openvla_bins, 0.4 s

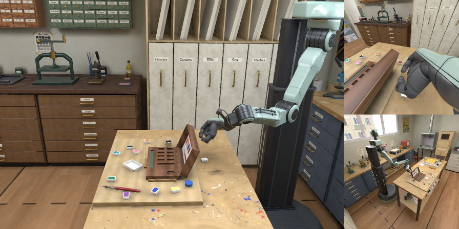R 141 123 1387, -61 77 20, -14 -35 93, 6, tips 22 38 129, 24 74 131, 8 52 89, -14 48 79. Base. Camera 713, 1 -94 -35

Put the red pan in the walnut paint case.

146 159 136 132 129 117 35 128 125 129 128 131 128 128 128 128 128 128 128 128 128 128
